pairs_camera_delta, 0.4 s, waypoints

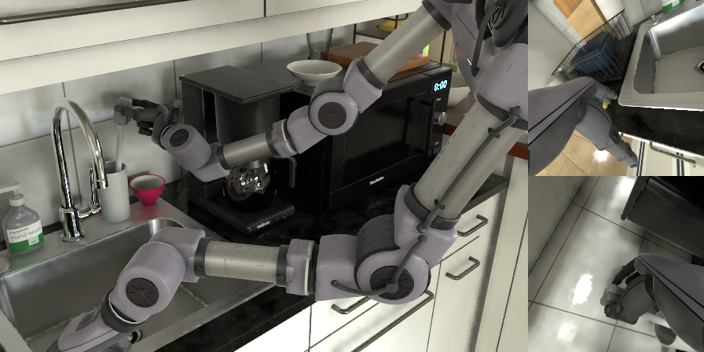R -315 -156 1326, -95 -28 15, 23 -28 93, 17, tips 15 24 124, 22 68 125, 5 45 64, -12 43 56, -28 40 51. L -250 297 882, 0 90 43, 99 7 -13, 96, tips 15 12 123, 26 -105 124, 5 -106 125, -16 -106 122, -40 -102 103. Base. Camera 725, 0 -90 -43

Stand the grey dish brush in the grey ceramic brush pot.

R: position x=-9 y=+28 z=+13 rotation rx=-1.3 ry=+2.3 rz=-4.7 grip=-15 thumb thumb_x=+1 thumb_y=+9 thumb_z=-2 index index_x=-1 index_y=-9 index_z=-2 middle middle_x=+0 middle_y=-1 middle_z=+0 ring ring_x=+0 ring_y=+0 ring_z=+0 little little_x=+0 little_y=+0 little_z=+0 | base forward=+0 left=+0 turn_left=+0.0
